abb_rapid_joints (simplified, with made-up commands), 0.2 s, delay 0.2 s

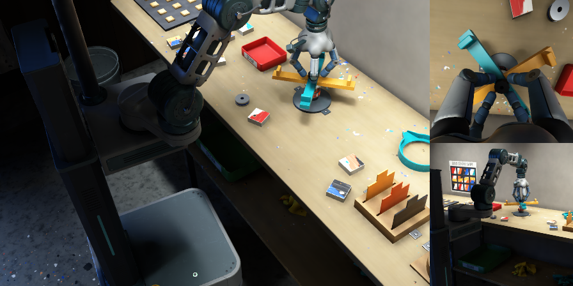R joints 67 -75 33 79 0 68 -51, 573 -83 936, 0 0 -100, 50 87 0, 39, tips 0 -29 157, 29 0 157, 0 29 157, -29 0 157. Torso joints 559. Base. Camera -104 -1188 1961, 21 67 -71, 92 -38 -9
MoveAbsJ [66.7,-75.5,33.0,79.1,-0.1,67.8,-51.0], v10, fine, tool0;
g_MoveTo 38.8;
Set_thumb [0.0,-28.9,157.1];
Set_index [29.2,0.0,157.4];
Set_middle [0.0,28.9,157.2];
Set_ring [-29.0,0.0,156.9];
Set_torso [559.5];
Set_base [0.0,0.0,0.0];

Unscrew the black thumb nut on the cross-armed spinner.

MoveAbsJ [65.6,-74.6,31.9,80.9,0.3,66.7,4.2], v40, fine, tool0;
g_MoveTo 39.5;
Set_thumb [0.0,-29.1,157.2];
Set_index [28.9,0.0,157.4];
Set_middle [0.0,29.1,157.3];
Set_ring [-29.2,0.0,156.9];
